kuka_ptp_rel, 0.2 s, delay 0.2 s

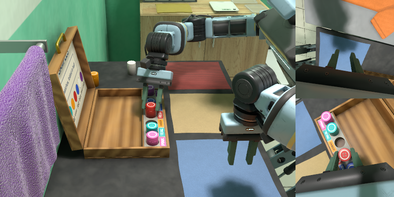R joints 115 18 -76 85 85 -70 -10, 590 37 71, 14 48 -86, 96 -27 1, 35. L joints 122 78 -70 129 -79 104 -37, 383 355 123, 0 0 -100, 100 1 0, 34. Torso joints 292. Base. Camera 623 975 680, -2 -85 -53, -100 2 0

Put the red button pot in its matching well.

R: PTP_REL {A1 -0.43, A2 0.02, A3 -0.18, A4 -0.01, A5 -0.33, A6 0.35, A7 -0.10}
R: GRIP(28.8)
